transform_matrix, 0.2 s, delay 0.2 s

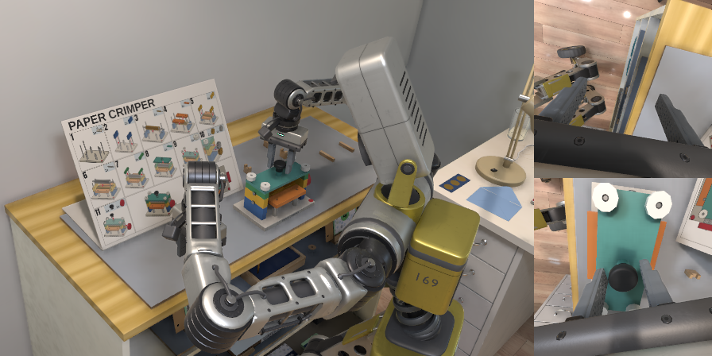R 387 -204 146, 0 0 -100, 100 1 0, 41. L 359 254 170, 0 0 -100, 94 -33 0, 86. Base. Camera -96 1053 1016, 31 -77 -56, -89 -44 10
right matrix: -0.011 1.000 0.004 0.387 1.000 0.011 -0.003 -0.204 -0.003 0.004 -1.000 0.146; gripper: 0.041
left matrix: 0.332 0.943 -0.001 0.359 0.943 -0.332 -0.001 0.254 -0.001 -0.001 -1.000 0.170; gripper: 0.086
base: 0.000 0.000 0.000

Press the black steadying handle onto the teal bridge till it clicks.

right matrix: -0.011 1.000 0.004 0.386 1.000 0.011 -0.003 -0.205 -0.003 0.004 -1.000 0.159
